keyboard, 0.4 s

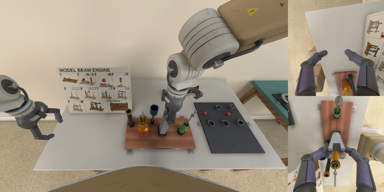R 99 389 210, 0 100 -1, 0 -1 -100, 31, tips 0 -23 146, 0 25 146. L -372 434 173, 0 100 0, 8 0 100, 47, tips 0 32 146, 0 -31 147. Base. Head 0 52. Camera 1386, 0 79 62, 100 0 0

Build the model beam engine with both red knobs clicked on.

R> f1 z8 thumb 0 -24 7 index 0 33 12
